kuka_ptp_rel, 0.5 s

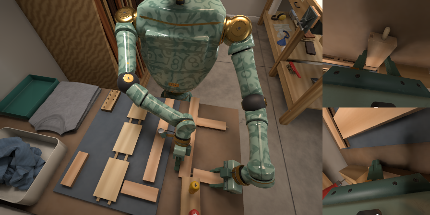R joints 79 -11 -107 63 61 -81 28, 563 97 819, 62 -2 -79, -79 1 -62, 0. L joints 51 27 -24 57 103 -109 -50, 574 258 819, 1 -55 -84, 100 1 1, 50. Torso joints 315. Base. Camera 791 106 1569, -57 -17 -80, -24 97 -3

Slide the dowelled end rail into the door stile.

R: PTP_REL {A1 0.02, A2 0.01, A3 0.02, A4 0.21, A5 0.03, A6 -0.22, A7 0.19}
L: PTP_REL {A1 0.52, A2 1.12, A3 0.40, A4 0.17, A5 1.55, A6 -1.46, A7 0.33}
L: GRIP(71.7)
